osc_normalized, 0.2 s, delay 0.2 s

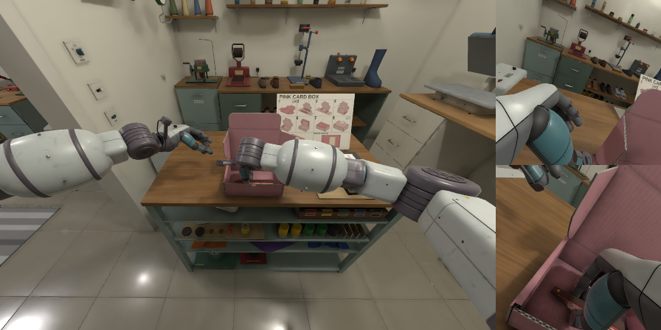R 744 4 845, -2 -1 -100, 100 -5 -2, 21, tips 21 36 153, 30 76 154, 6 79 154. L 806 166 984, 19 -76 -62, -97 -25 0, 48, tips 21 -24 153, 30 -92 154, 6 -92 154. Base. Head 0 40. Camera 232 0 1364, 77 0 -64, 0 -100 0

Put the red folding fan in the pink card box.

[0.000, 0.000, 0.000, 0.000, 0.000, 0.000, 0.61, 0.000, -0.010, -0.002, 0.000, 0.014, 0.000, 0.000, 0.006, 0.000, 0.000, 0.000, 0.000, 0.000, 0.000, 0.000, 0.19, 0.000, 0.000, 0.000, 0.000, 0.000, 0.000, 0.000, 0.000, 0.000, 0.000, 0.000, 0.000, 0.000, 0.000]
